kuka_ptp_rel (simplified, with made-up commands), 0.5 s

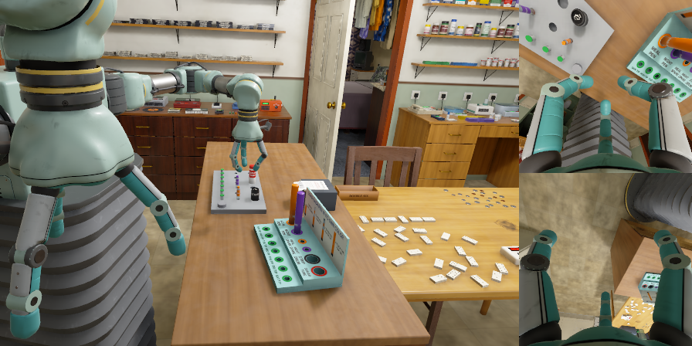R joints -19 125 32 113 -88 103 95, 379 -358 381, 0 0 -100, 0 100 0, 142, tips 0 -82 147, 71 41 147, -71 41 147. L joints 93 79 -92 118 -124 109 -3, 380 418 190, 1 -1 -100, 99 -11 1, 42, tips 0 29 146, 25 -15 146, -25 -14 146. Torso joints 476. Base. Camera 579 -617 592, -14 92 -37, 98 17 4

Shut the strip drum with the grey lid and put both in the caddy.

R: PTP_REL {A1 -0.21, A2 0.10, A3 0.03, A4 -0.20, A5 0.04, A6 -0.08, A7 -0.08}
L: PTP_REL {A1 -8.35, A2 10.11, A3 -3.32, A4 7.66, A5 -1.78, A6 -11.56, A7 17.13}
